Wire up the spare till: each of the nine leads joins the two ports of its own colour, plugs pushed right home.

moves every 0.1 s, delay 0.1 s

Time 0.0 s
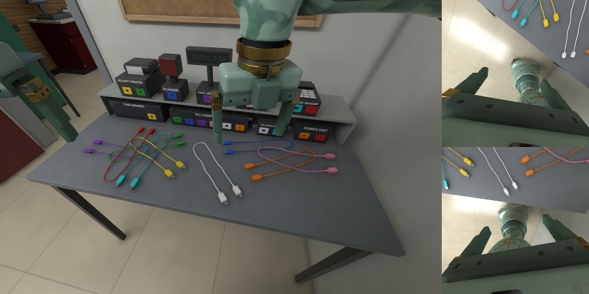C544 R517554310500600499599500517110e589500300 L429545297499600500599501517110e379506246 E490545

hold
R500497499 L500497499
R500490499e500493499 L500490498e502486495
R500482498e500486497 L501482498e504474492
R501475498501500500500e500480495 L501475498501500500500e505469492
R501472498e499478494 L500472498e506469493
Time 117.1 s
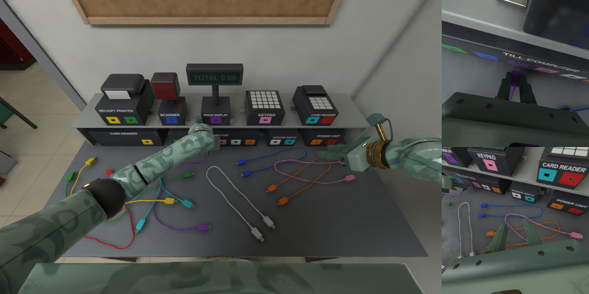C553 R585608326464573558585500553035e639557231 L488648359499587549600500501018e436592283 E500553

L499501509
L499501511
L499501513502500500500
L499501513
L499501511
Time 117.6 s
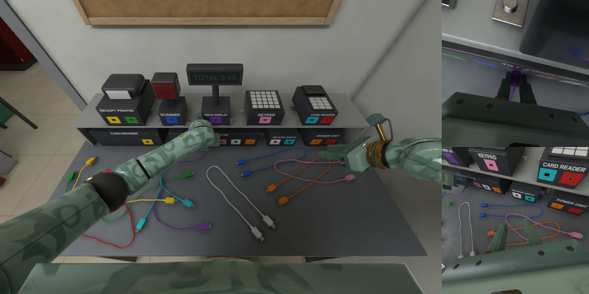C553 R585608326464573558585500553035e639557232 L488648363500587549600500500018e438591286 E500553

hold
hold
L499501509
L499501507
L500500503502500499500
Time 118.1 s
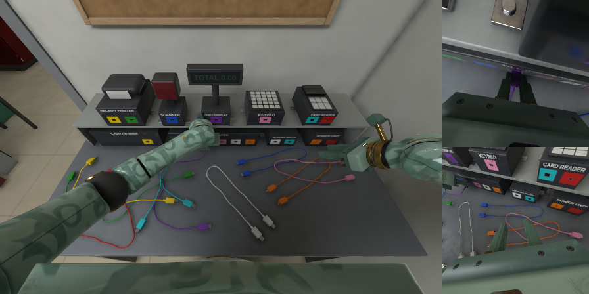C553 R585608326464573558585500553035e639557232 L488648363499587549600501500018e438590286 E500553

L500500500501499499504
L501500499
L501499499501500500515
L501497498
L500494495
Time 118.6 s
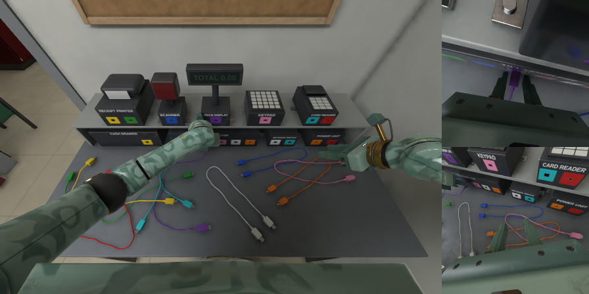C553 R585608326464573558585500553035e639557231 L488648362500587549600500500033e437591285 E500553

L500487489
L499481482
L497477472499499500500
L493477463499498500500e482510484
L485480457499496500500
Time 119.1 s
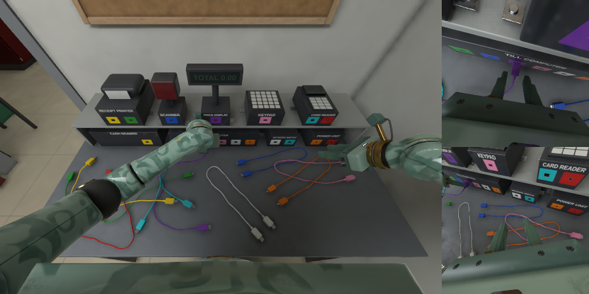C553 R585608326464573558585500553035e639557231 L488640354500587549600500501033e433594281 E500553

L476485456499493500500
L467490460498491500500
L459493466497489500500
L452495477497487500500e473504477
L447497489497485500500e473499483
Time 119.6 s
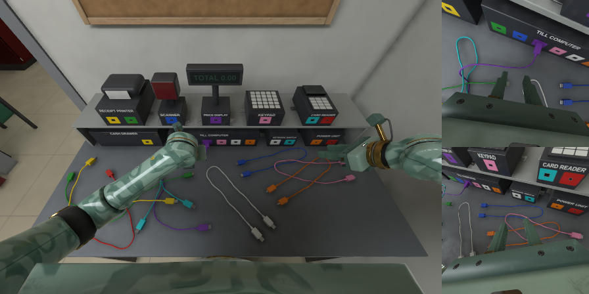C553 R585608326464573558585500553035e639557231 L474632334494588547599499514033e420600267 E500553

L447499500497485500500e476495489
L451500507497486500500e480492494
L462500508498489500500
L476500507498493500500
L488500504499497500500
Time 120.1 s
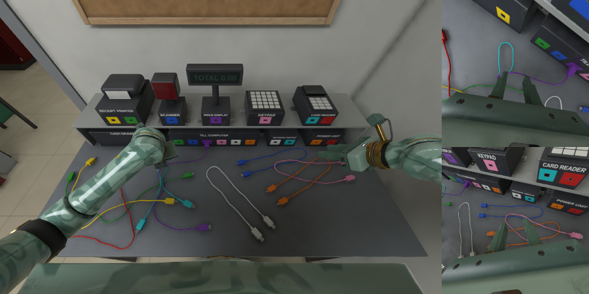C553 R585608326464573558585500553035e639557231 L449631333484590540593499537033e408598262 E500553

hold
hold
hold
B497502500
B490508501
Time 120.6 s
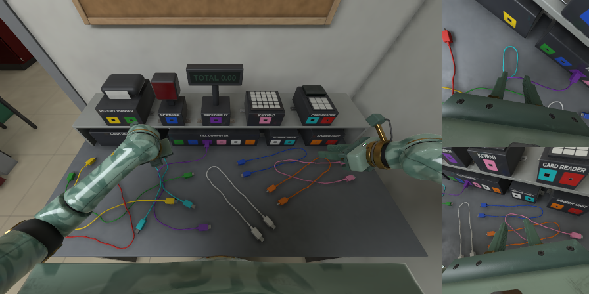C553 R585609326464573558585500553035e639557231 L446631334483590539592500540033e407597262 E500553

B481517501
B473523502
B469526502
B471525502
B477520501
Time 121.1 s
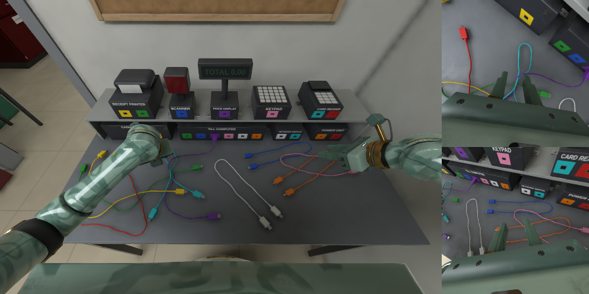C553 R585608326464573558585500553035e639557231 L446631334483590539592500540033e408597262 E500553

B486512501
hold
hold
hold
hold
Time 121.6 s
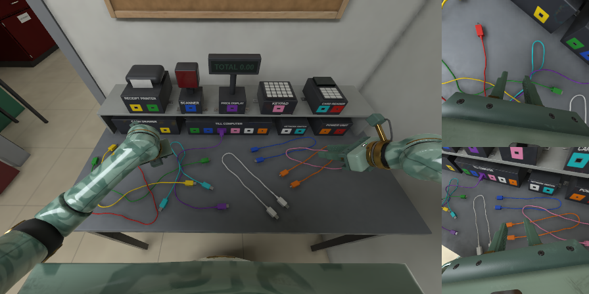C553 R585609326464573558585500553035e639557231 L446631334483590539592500539033e407597262 E500553

hold
hold
hold
L493500502500498500500
L483500505499495499500
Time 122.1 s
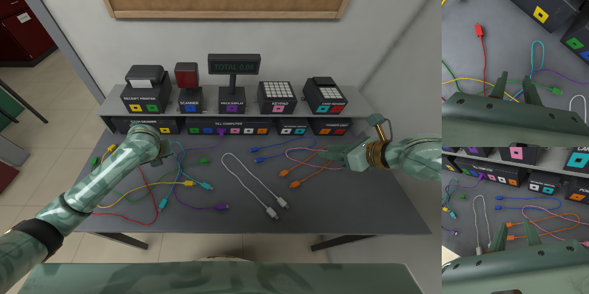C553 R585609326464573558585500553035e639557231 L446631334483590539592500540033e407597262 E500553

L470500509498492499500
L459501513498489499500
L452503514497486498500
L449505514497485498500
L451509516498486498500
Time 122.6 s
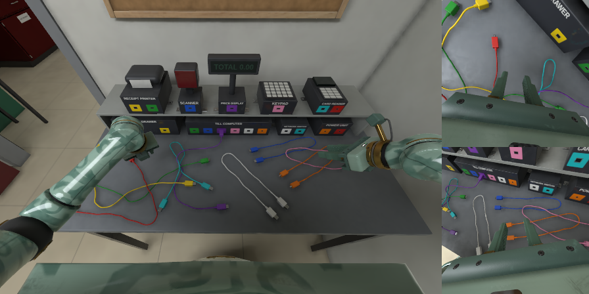C553 R585609326464573558585500553035e639557231 L429632340479592533584500554033e402594262 E500553

L455514518498487499500
L463518517499489499500
L474521514499492499500
L485517508
L494512504500498500500
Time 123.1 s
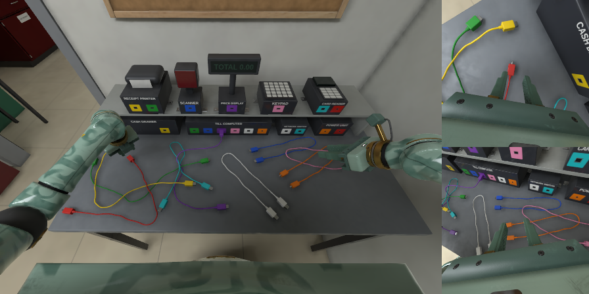C553 R585609326464573558585500553035e639557231 L408641348475594524570500571033e401590266 E500553

L498506501
L500502500
hold
hold
L500503499
L500507499
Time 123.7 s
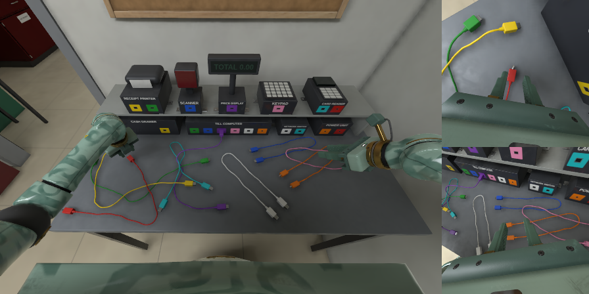C553 R585609326464573558585500553035e639557231 L406644349475594523569500573033e402591267 E500553

L499513498500499500500
L498517498501498500500
L498518498
L499516498
L500512499
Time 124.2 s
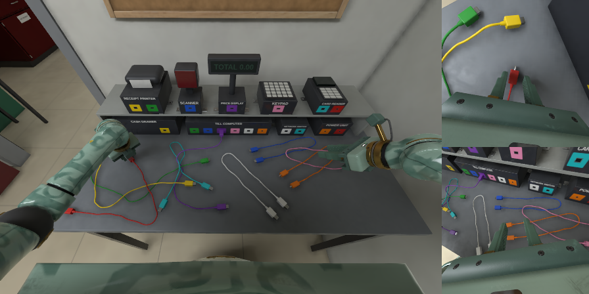C553 R585609326464573558585500553035e639557231 L405651348475594523568500574033e403592266 E500553

L500507499
L500502500
hold
hold
L500500500500500500467
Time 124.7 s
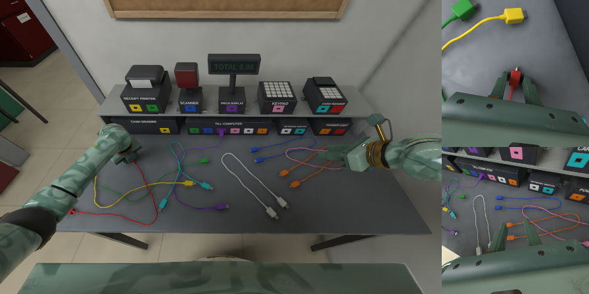C553 R585609326464573558585500553035e639557231 L405655348475594524568500574033e404593266 E500553

hold
hold
hold
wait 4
L501494499500501500500
L502487498500503500500e492496498
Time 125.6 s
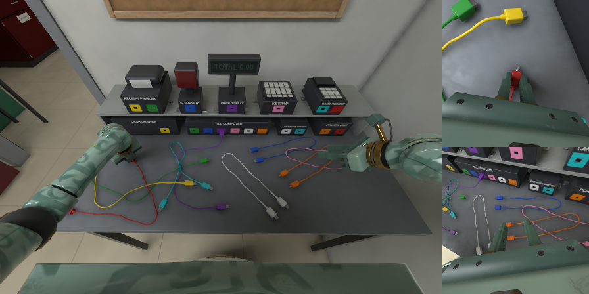C553 R585609326464573558585500553035e639557231 L405655348475594524568500574018e404593266 E500553

L505477496501509501500
L509469495501517501500
L513465492502525501500
L517464490502531502500
L521465488502533502500
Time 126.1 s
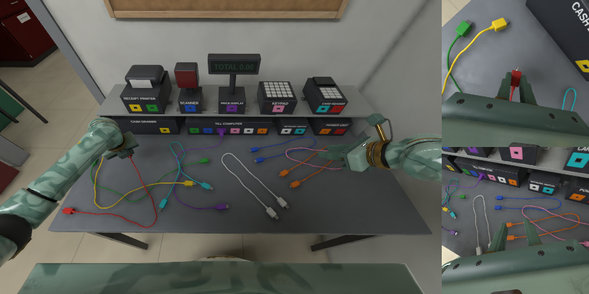C553 R585608326464573558585500553035e639557231 L410640345481593533586500551018e396589261 E500553

L523465486501534501500
L526465484499534500500
L529464482497533499500
L531463480495530500500
L532464478492527501500
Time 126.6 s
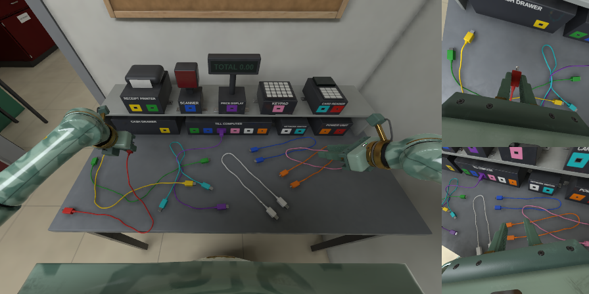C553 R585608326464573558585500553035e639557231 L423621338502593537600500493018e385581256 E500553

L532467476490525502500
L533469475489524503500
L534471474489522504500
L535474473490522505500
L537478472491522506500
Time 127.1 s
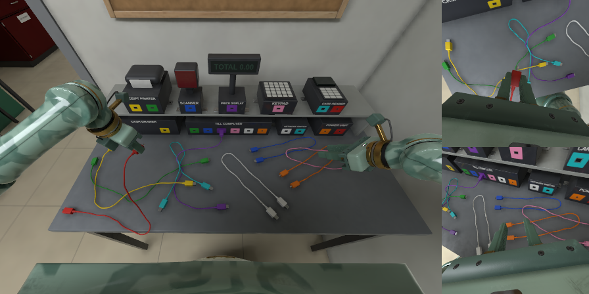C553 R585608326464573558585500553035e639557231 L441605325509598518587501451018e384572267 E500553

L539483471492522506500
L540488471493522505500
L541493471495522504500
L541499472496521504500e529500527
L543504473497520503500e535506525
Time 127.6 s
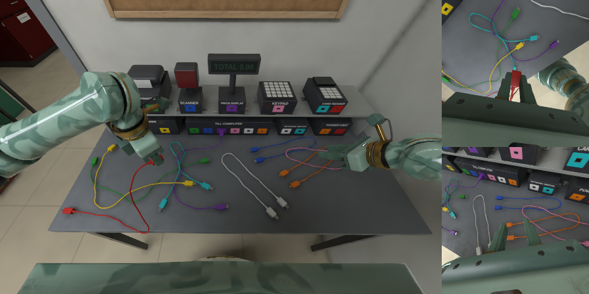C553 R585608326464573558585500553035e639557231 L462598310504600504561501421018e393564283 E500553

L543509476499519501500
L542514478501517498500
L542519480501515496500
L542523482502513495500e534537494
L541526485502512493500e534545483
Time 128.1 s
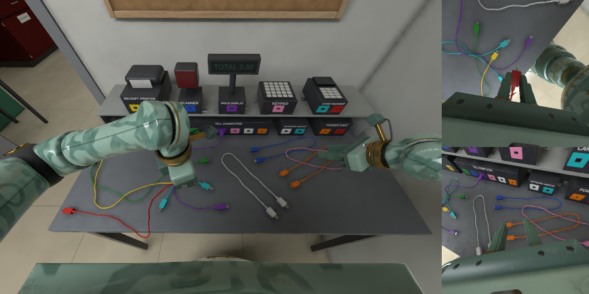C553 R585609326464573558585500553035e639557231 L484606298506600502533500406018e411572292 E500553

L540529487502511491500
L539531488503509490500
L538533489503508490500
L536535490502507490500
L535536491502506490500
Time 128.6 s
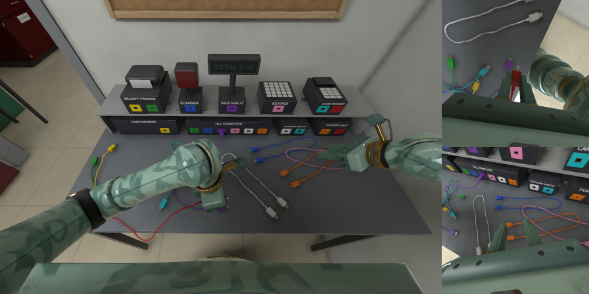C553 R585609326464573558585500553035e639557231 L506622291522598503515499401018e428596277 E500553

L532538493502505490500
L528539494502504491500
L523539495502504492500
L517538497501504494500
L508536498501504498500
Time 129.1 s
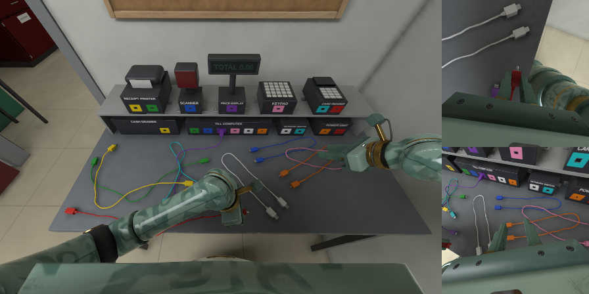C553 R585609326464573558585500553035e639557231 L521642287536593502506500400018e436607260 E500553

L501532499501504501500
L498523501500504503500
L497514501500503503500
hold
L498502500
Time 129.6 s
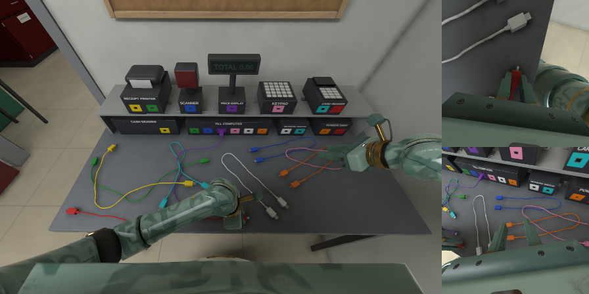C553 R585609326464573558585500553035e639557231 L522655286535594500499500400018e437608258 E500553

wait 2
L498502500500500501506
hold
L498501500500500500515
L497499500
L496492499
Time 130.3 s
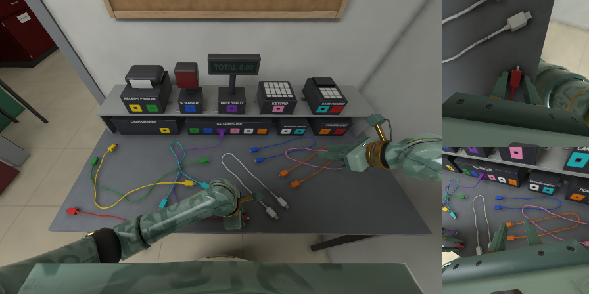C553 R585609326464573558585500553035e639557231 L522655287535594500499500400033e437608258 E500553

L493482500
L492479500
L493482500
L496488499
L498494500
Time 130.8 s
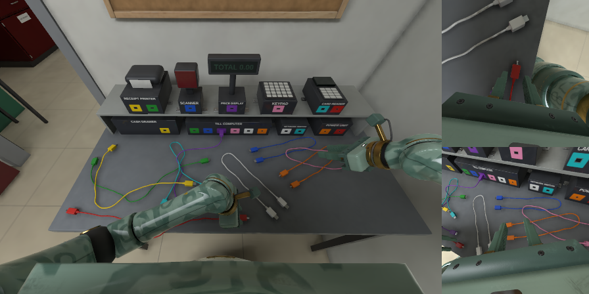C553 R585609326464573558585500553035e639557231 L519647287535594500499501400033e434607259 E500553

hold
hold
hold
L495495501
L487488503500500499500
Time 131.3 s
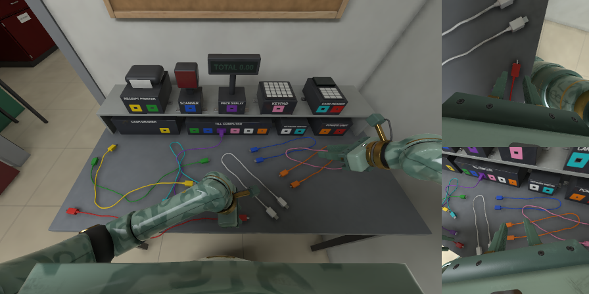C553 R585609326464573558585500553035e639557231 L518646287535594500499500400033e433607260 E500553

L475481508500500498500e478496502
L466476511500501497500e469493502
L461477512499501496500
L460480513499501496500
L468486510500501497500
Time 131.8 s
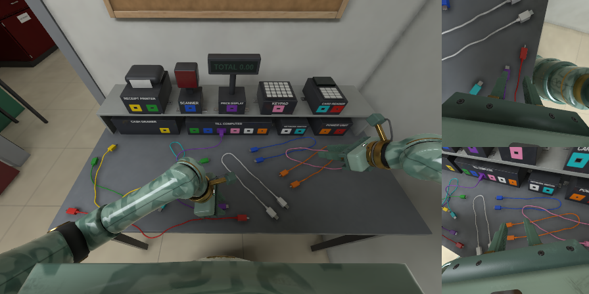C553 R585608326464573558585500553035e639557231 L502635292539592500498500400033e420603261 E500553

L479491507500500498500
L490496503
hold
hold
hold
B502500500
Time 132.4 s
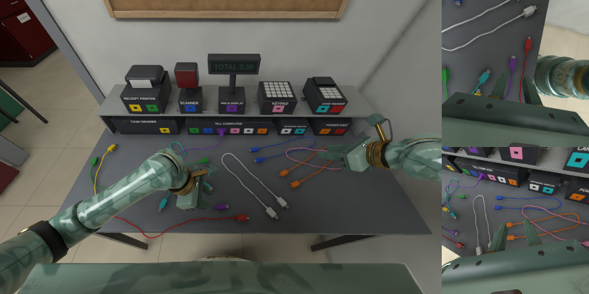C553 R585609326464573558585500553035e639557231 L494632294542591499498500400033e411600261 E500553

B507500500
B515499499
B521499499
B525499499
B527499499
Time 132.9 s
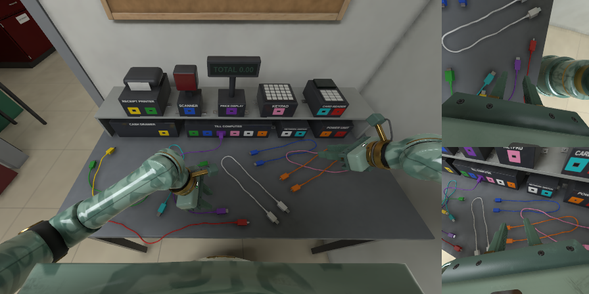C553 R585608326464573558585500553035e639557231 L494632294541591499498500400033e411600261 E500553

B525498498
B520499499
B513499499
hold
hold
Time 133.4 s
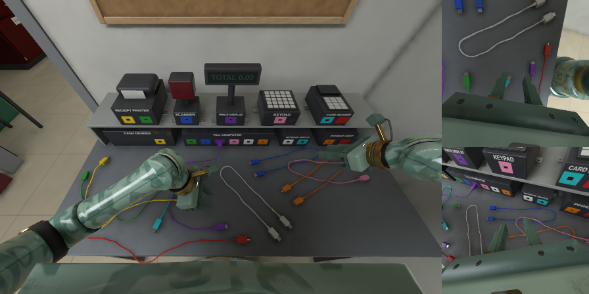C553 R585609326464573558585500553035e639557231 L494632294541591499498500400033e411599260 E500553

hold
hold
hold
hold
hold
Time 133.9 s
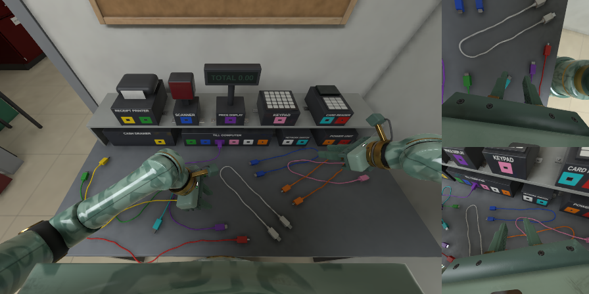C553 R585609326464573558585500553035e639557231 L494632294541591499498500400033e411600261 E500553

L494500501
L486501504500500499500
L475503507500500497500
L466506510500501496500
L461510512500501496500
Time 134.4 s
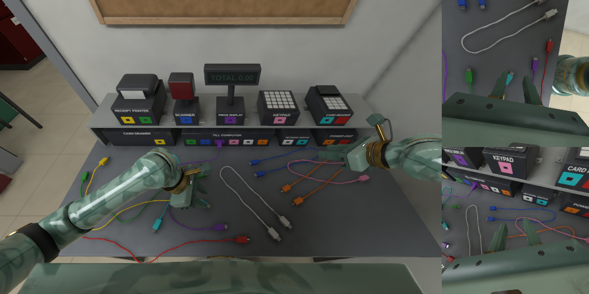C553 R585609326464573558585500553035e639557231 L489632296543590499498500400033e405598259 E500553

L461514512500500496500e476491481
L468517510500500497500e485495482
L477520507500500498500
L487517504
L494512502
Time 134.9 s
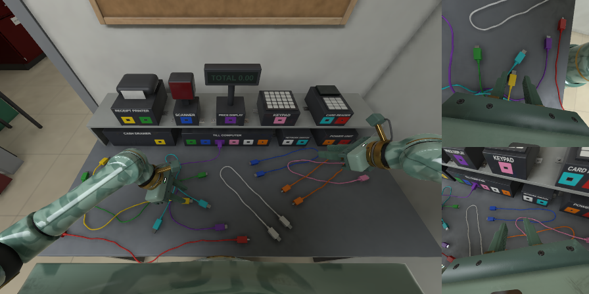C553 R585609326464573558585500553035e639557231 L471640301549587498497500400033e395594250 E500553

hold
L500502499
L500500499
hold
L500500500500500500494
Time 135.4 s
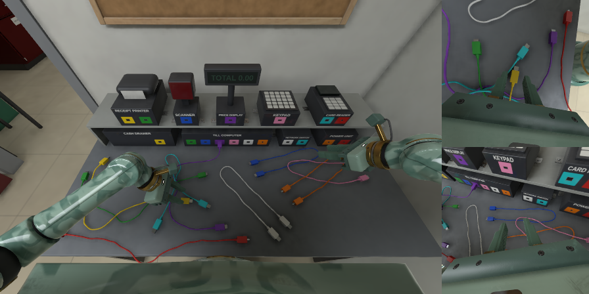C553 R585609326464573558585500553035e639557231 L470644302549587498497500400033e395594249 E500553

L501502499500500499500
L502505498
L503509497500501499500
L503512497
L502513498
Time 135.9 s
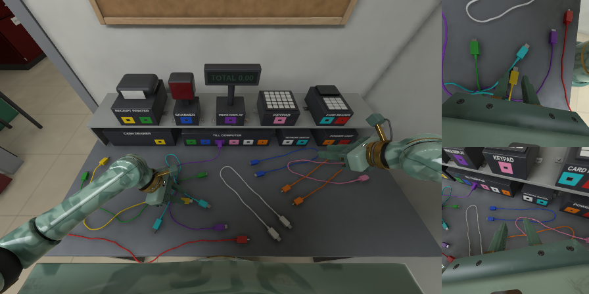C553 R585609326464573558585500553035e639557231 L470646301550587498496500400027e396595248 E500553

L501512499
L501512499
L500511499
L500508500
L500505501500500500473
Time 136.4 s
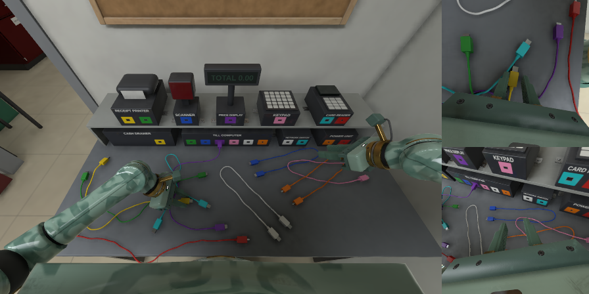C553 R585609326464573558585500553035e639557231 L471653300550587498496500400027e398597246 E500553

L500503502
L500501503
hold
hold
hold
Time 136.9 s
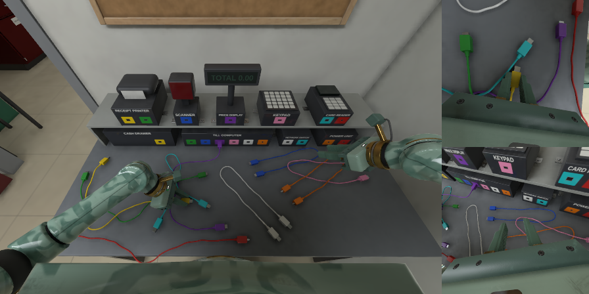C553 R585609326464573558585500553035e639557231 L471654301550586497496500400018e399598247 E500553

hold
L499494501
L499485501500499500500
L497472503500496500500
L493462506500491500500e487490502
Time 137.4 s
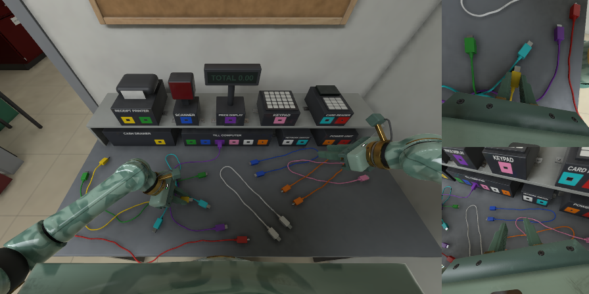C553 R585609326464573558585500553035e639557231 L471650301550587498497500400018e398597247 E500553

L488457511500483500500
L482459517500475500500
L478467522500469499500
L476476525500466499500
L474485525500465499500e496498492
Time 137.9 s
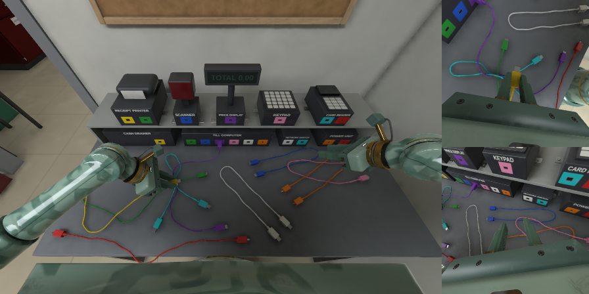C553 R585608326464573558585500553035e639557231 L462630310546587519538500408018e389590247 E500553

L473491525500464499500e501503492
L473496525500464500500e505506494
L472500525500465500500e509509497
L471503524500464500500
L472506524500465500500
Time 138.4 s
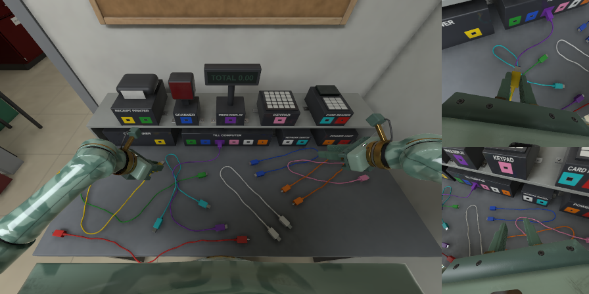C553 R585608326464573558585500553035e639557231 L448627324526586543586499450018e390591244 E500553

L474512525500467500500
L478518526500472501500
L484524528500480501500
L490528528500488500500
L496530526501494500500
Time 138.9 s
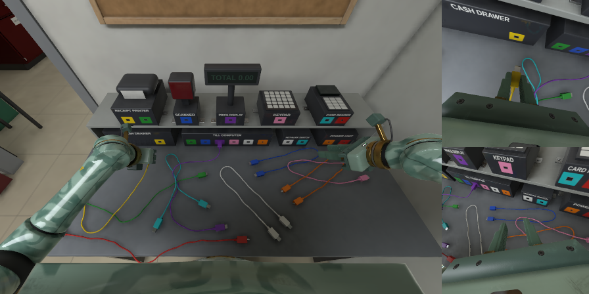C553 R585608326464573558585500553035e639557231 L436636338502587550600500497018e400598247 E500553

L499528523
L500521517
L501514510
L501507505
hold
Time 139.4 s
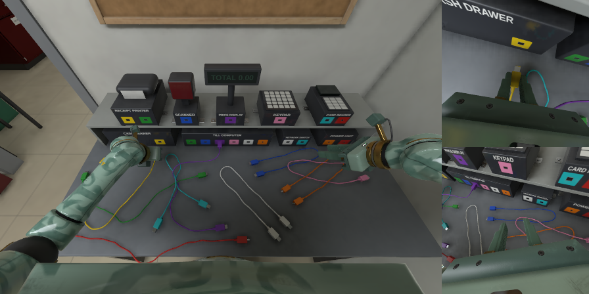C553 R585608326464573558585500553035e639557231 L435647347500586551600500500018e406600253 E500553

hold
hold
L500500503
L499500508499500500500
L499499515
L498499520
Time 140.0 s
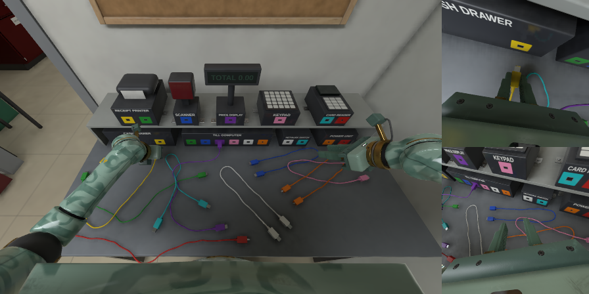C553 R585608326464573558585500553035e639557231 L435648350500586550600500500018e407600255 E500553

L499499521500500501500
L499499519
L499499516
L500500513
L500500510
